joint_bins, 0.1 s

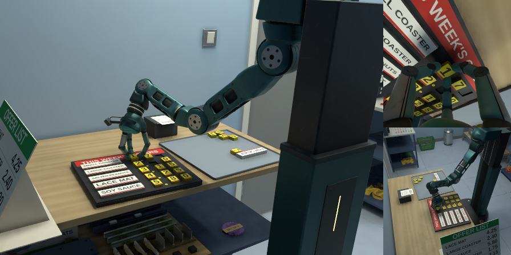R joints -20 40 69 43 -107 102, 522 238 823, -3 0 -100, 38 -93 -1, 27, tips 0 -24 152, 17 10 151, -19 11 151. Torso joints 606. Base. Camera -674 781 1377, 79 -52 -32, -54 -84 5

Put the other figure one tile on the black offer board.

128 128 127 128 129 127 21 128 128 128 127 129 128 129 127 128 128 128 128 128
